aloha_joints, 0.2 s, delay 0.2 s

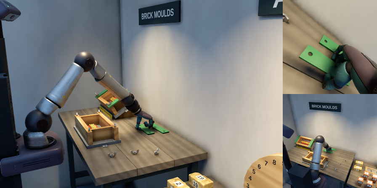R joints -9 44 5 88 -46 17 55, 666 117 2, 0 0 -100, 100 -5 0, 30, tips 16 16 108, 16 77 108, 6 44 74, -10 40 66, -22 39 59. Torso joints 613. Base. Camera -68 -1269 575, 45 87 -22, 89 -46 -2
[-0.151, 0.761, 0.092, 1.538, -0.797, 0.296, 0.955, 0.31, 0.016, 0.016, 0.108, 0.016, 0.077, 0.108, 0.006, 0.044, 0.074, -0.010, 0.040, 0.066, -0.022, 0.039, 0.059, 0.613, 0.000, 0.000, 0.000]

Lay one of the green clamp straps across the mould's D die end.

[-0.164, 0.778, 0.073, 1.540, -0.816, 0.276, 0.984, 0.11, 0.016, 0.019, 0.106, 0.016, 0.074, 0.108, 0.006, 0.043, 0.074, -0.010, 0.040, 0.067, -0.021, 0.039, 0.059, 0.614, 0.000, 0.000, 0.000]
